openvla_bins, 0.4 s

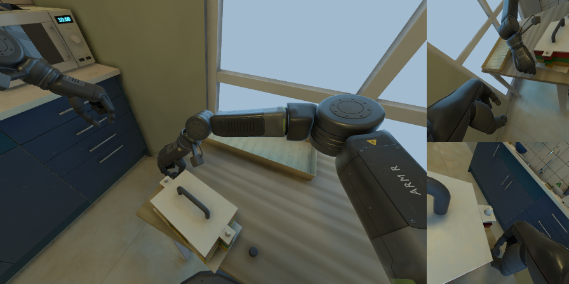R -135 111 526, -1 71 70, -99 8 -10, 7, tips 15 31 124, 16 60 125, 7 44 65, -10 41 57, -22 41 52. L -333 -63 461, -1 72 69, -91 28 -31, 11, tips 15 -28 125, 15 -65 126, 6 -44 74, -10 -40 66, -21 -39 60. Base. Head -3 35. Camera 1271, 1 -71 -70

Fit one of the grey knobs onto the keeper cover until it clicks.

129 104 87 128 128 128 0 128 128 128 128 128 128 128 129 128 127 129 127 128 128 128 128 128 128 128 128 128 31 128 128 128 128 128 128 128 128 128 128 128 128 128 128 128 128 128 128 128 128
